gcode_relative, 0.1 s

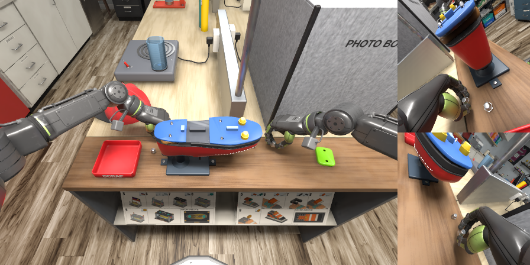R 494 -256 865, 2 3 -100, 73 68 4, 13, tips 15 33 124, 24 62 125, 6 59 125, -10 42 60, -22 40 54. L 534 128 843, -1 -4 -100, -9 99 -4, 13, tips 15 -33 124, 24 -61 125, 6 -60 126, -10 -42 59, -21 -41 53. Base. Head 0 50. Camera 101 -1 1391, 64 0 -77, 0 -100 0

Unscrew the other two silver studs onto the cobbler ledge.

T1 G91 G1 X-0.1 Y0.2 Z-7.4 A-0.4 B0.4 C-0.6 S0.0
T2 G91 G1 X-0.6 Y0.0 Z-2.5 A0.0 B0.0 C0.0 S0.0
